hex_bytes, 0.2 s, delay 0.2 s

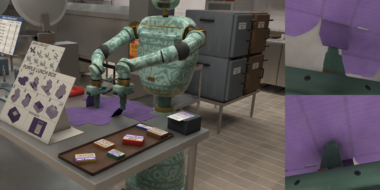R -232 584 1755, 0 100 0, -68 0 -73, 0. L -79 537 1611, -1 100 -1, 69 1 73, 0. Base. Camera 1498, 1 28 96, 100 -4 0

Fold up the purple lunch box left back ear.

800800800800800800FFF8D17FD83A800800800FF9800801803
